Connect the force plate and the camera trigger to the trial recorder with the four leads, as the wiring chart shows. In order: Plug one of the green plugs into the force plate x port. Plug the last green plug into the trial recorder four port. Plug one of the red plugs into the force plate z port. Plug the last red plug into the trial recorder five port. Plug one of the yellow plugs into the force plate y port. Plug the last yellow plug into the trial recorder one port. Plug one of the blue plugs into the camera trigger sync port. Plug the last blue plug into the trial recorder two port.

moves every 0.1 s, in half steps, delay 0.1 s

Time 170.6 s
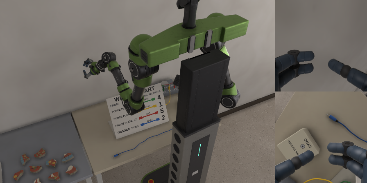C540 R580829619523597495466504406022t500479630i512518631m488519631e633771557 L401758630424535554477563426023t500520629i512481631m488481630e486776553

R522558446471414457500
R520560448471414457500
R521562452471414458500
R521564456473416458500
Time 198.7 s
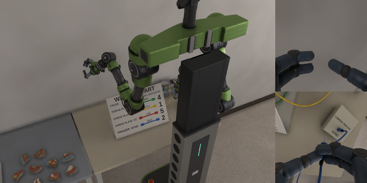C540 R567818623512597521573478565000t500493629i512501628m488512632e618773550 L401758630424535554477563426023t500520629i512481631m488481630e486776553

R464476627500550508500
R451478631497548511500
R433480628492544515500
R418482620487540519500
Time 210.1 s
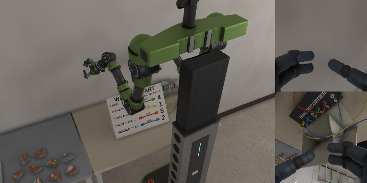C540 R519793660473585455595516472020t500481629i512518630m488518631e587776606 L401758630424535554477563426023t500520629i512481631m488481630e486776553

done
